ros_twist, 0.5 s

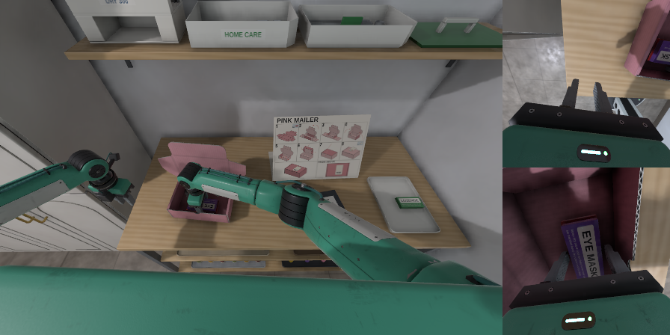R 501 225 33, -1 0 -100, -100 6 1, 67. L 446 471 147, -1 0 -100, -9 -100 0, 28. Base. Head 2 52. Camera 130 7 779, 61 2 -79, 4 -100 0

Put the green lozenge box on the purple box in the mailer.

right_twist: {linear: {x: -0.002, y: -0.016, z: 0.137}, angular: {x: 0.00, y: 0.00, z: 0.00}}
right_gripper: {position: 0.067}
left_twist: {linear: {x: 0.000, y: 0.000, z: 0.000}, angular: {x: 0.00, y: 0.00, z: 0.00}}
left_gripper: {position: 0.028}
cmd_vel: {linear: {x: 0.000, y: 0.000}, angular: {z: 0.000}}
head: {pan: 0.00, tilt: 0.00}
